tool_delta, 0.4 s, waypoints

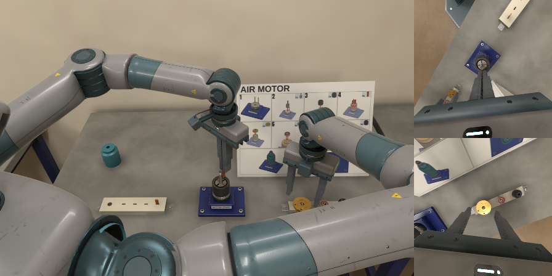R 231 744 599, 0 100 0, 82 0 -57, 70. L 13 659 647, 0 100 0, -68 0 74, 2. Base. Camera 1654, -4 65 76, 100 6 0

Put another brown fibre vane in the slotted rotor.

R500501500 L500500502500500500498 B500500500
